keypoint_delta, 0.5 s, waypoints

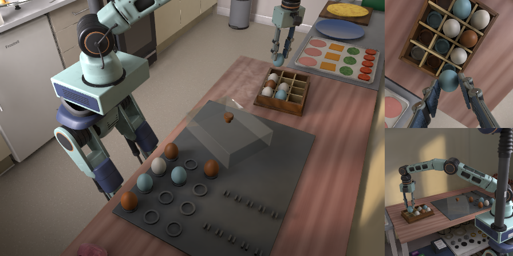R 345 588 1083, 1 100 0, -93 1 -37, 38. Base. Camera 720, 0 67 74, 100 0 0

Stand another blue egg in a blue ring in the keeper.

R500538500496501498504501502 B500500500
